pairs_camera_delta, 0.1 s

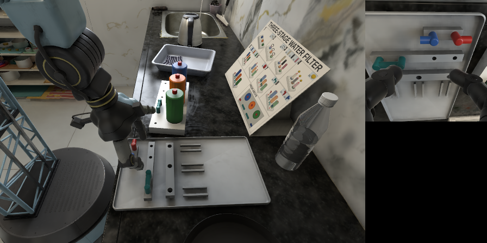R -116 71 532, 24 64 73, -3 -75 67, 69, tips 0 -47 176, 30 124 157, 0 45 178, -30 125 157. Base. Camera 516, 3 -72 -69

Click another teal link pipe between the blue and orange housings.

position x=+15 y=+37 z=-34 rotation rx=+0.1 ry=-1.2 rz=-0.2 grip=-1 thumb thumb_x=+0 thumb_y=+0 thumb_z=+0 index index_x=+0 index_y=+0 index_z=+0 middle middle_x=+0 middle_y=-1 middle_z=+0 ring ring_x=+0 ring_y=-1 ring_z=+0 | base forward=+0 left=+0 turn_left=+0.0
